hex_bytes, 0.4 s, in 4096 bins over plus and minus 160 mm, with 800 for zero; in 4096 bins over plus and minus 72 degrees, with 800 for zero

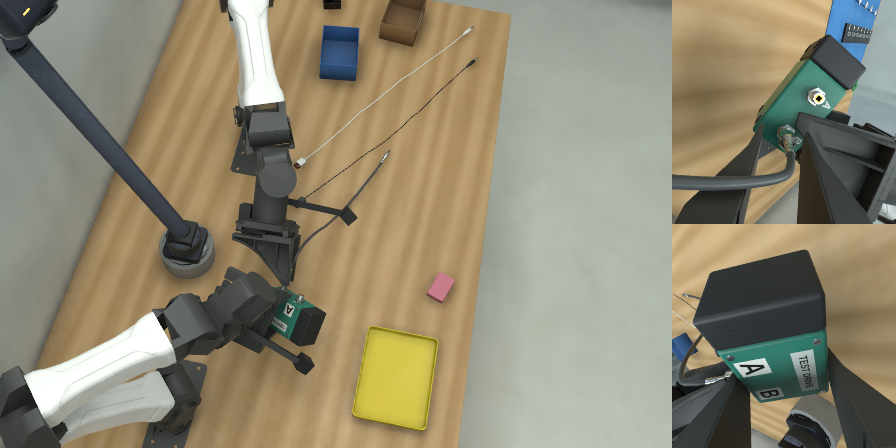R -42 1216 494, 27 78 57, -34 63 -70, 60. L -31 1196 551, -9 61 -78, -18 -79 -59, 32. Camera 2168, 4 88 48, 100 -4 0

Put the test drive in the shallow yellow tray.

8008008008008008005667F78478097B37FA91193A
